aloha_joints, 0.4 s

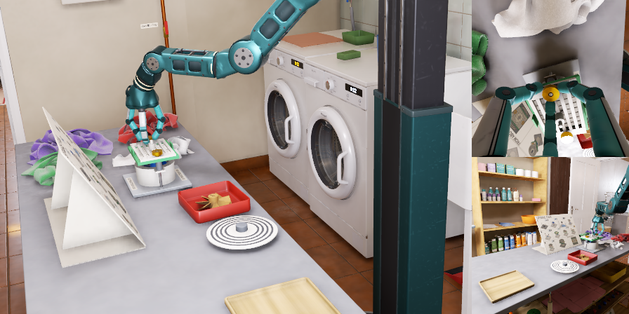R joints 31 36 58 -7 -54 -170, 557 -304 943, 0 -1 -100, -77 64 -1, 30, tips 0 -23 152, 20 12 153, -21 12 152. Torso joints 809. Base. Camera 624 1483 1514, -17 -92 -35, -98 20 -7
[0.546, 0.631, 1.016, -0.122, -0.950, -2.964, 0.21, 0.000, -0.023, 0.152, 0.020, 0.012, 0.153, -0.021, 0.012, 0.152, 0.809, 0.000, 0.000, 0.000]

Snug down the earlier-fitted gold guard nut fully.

[0.534, 0.643, 0.995, -0.201, -0.966, -2.832, 0.07, 0.000, -0.016, 0.150, 0.011, 0.006, 0.149, -0.012, 0.007, 0.149, 0.809, 0.000, 0.000, 0.000]
